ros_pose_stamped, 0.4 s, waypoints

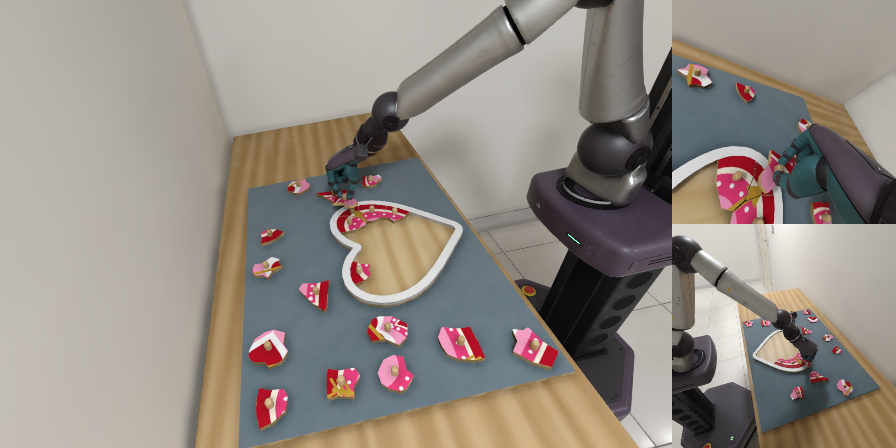R 576 -167 72, -1 1 -100, 82 -57 -1, 0, tips 15 37 125, 16 60 125, 7 45 64, -10 42 58, -22 41 52. Base. Camera 673 514 561, -7 -76 -64, -98 18 -11
pose: {position: {x: 0.5761, y: -0.1672, z: 0.0722}, orientation: {x: -0.887, y: -0.461, z: 0.001, w: 0.005}}
gripper: {position: 0.0004}
thumb: {thumb_x: 0.0151, thumb_y: 0.0370, thumb_z: 0.1246}
index: {index_x: 0.0156, index_y: 0.0599, index_z: 0.1253}
middle: {middle_x: 0.0067, middle_y: 0.0448, middle_z: 0.0644}
ring: {ring_x: -0.0100, ring_y: 0.0417, ring_z: 0.0576}
little: {little_x: -0.0217, little_y: 0.0412, little_z: 0.0519}
base: {forward: 0.0000, left: 0.0000, turn_left: 0.000}

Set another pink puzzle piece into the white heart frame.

pose: {position: {x: 0.5883, y: -0.1285, z: 0.0740}, orientation: {x: -0.699, y: -0.715, z: -0.006, w: 0.002}}
gripper: {position: 0.0000}
thumb: {thumb_x: 0.0158, thumb_y: 0.0439, thumb_z: 0.1220}
index: {index_x: 0.0164, index_y: 0.0532, index_z: 0.1230}
middle: {middle_x: 0.0067, middle_y: 0.0448, middle_z: 0.0642}
ring: {ring_x: -0.0101, ring_y: 0.0419, ring_z: 0.0574}
little: {little_x: -0.0213, little_y: 0.0407, little_z: 0.0520}
base: {forward: -0.0001, left: -0.0001, turn_left: 0.000}
